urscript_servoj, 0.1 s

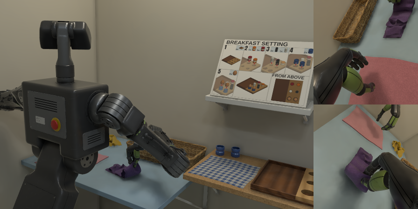R joints 39 27 -57 96 69 -64 -37, 415 -4 66, 1 5 -100, 7 100 5, 3, tips 13 40 124, 16 58 126, 4 57 125, -13 52 122, -27 52 109. L joints 26 75 -47 104 89 -39 -28, 422 333 92, 1 -1 -100, -72 69 -1, 50, tips 15 -14 124, 21 -79 125, 4 -79 125, -13 -80 122, -27 -82 109. Torso joints 473. Base. Camera -708 -872 707, 81 53 -23, 55 -83 2
servoj([0.6849, 0.4636, -0.9957, 1.6782, 1.2081, -1.1123, -0.6460]) # right
rq_move(248) # right
set_thumb([0.013, 0.040, 0.124]) # right
set_index([0.016, 0.058, 0.126]) # right
set_middle([0.004, 0.057, 0.125]) # right
set_ring([-0.013, 0.052, 0.122]) # right
set_little([-0.027, 0.052, 0.109]) # right
servoj([0.4584, 1.3162, -0.8265, 1.8231, 1.5522, -0.6865, -0.4872]) # left
rq_move(122) # left
set_thumb([0.015, -0.014, 0.124]) # left
set_index([0.021, -0.079, 0.125]) # left
set_middle([0.004, -0.079, 0.125]) # left
set_ring([-0.013, -0.080, 0.122]) # left
set_little([-0.027, -0.082, 0.109]) # left
set_torso([0.473])
set_base([0.000, 0.000, 0.0000])

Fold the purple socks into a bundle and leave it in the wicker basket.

servoj([0.7747, 0.3359, -1.0475, 1.6486, 1.1151, -1.2050, -0.4891]) # right
rq_move(255) # right
set_thumb([0.020, 0.074, 0.106]) # right
set_index([0.019, 0.036, 0.117]) # right
set_middle([0.004, 0.046, 0.120]) # right
set_ring([-0.012, 0.050, 0.122]) # right
servoj([0.4583, 1.3154, -0.8266, 1.8221, 1.5526, -0.6869, -0.4881]) # left
set_middle([0.004, -0.080, 0.125]) # left
set_base([0.000, 0.000, 0.0002])
